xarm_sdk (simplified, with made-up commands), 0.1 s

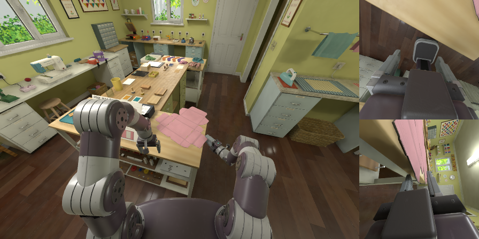R 589 -214 5, 85 52 -14, 11 8 99, 40. L 408 173 134, 0 0 -100, 0 -100 0, 94. Base. Camera 26 0 763, 72 0 -70, 0 -100 0
right.set_servo_cartesian([589.3, -213.8, 5.5, 97.8, 0.5, 121.5])
right.set_gripper_position(359)
left.set_servo_cartesian([407.6, 173.3, 134.4, -180.0, 0.1, 0.0])
left.set_gripper_position(850)
base.move(0.0, 0.0, 0.0)

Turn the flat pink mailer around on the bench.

right.set_servo_cartesian([588.6, -214.2, 5.5, 97.8, 0.5, 121.4])
right.set_gripper_position(0)
left.set_servo_cartesian([407.2, 173.1, 134.6, -180.0, 0.1, 0.0])
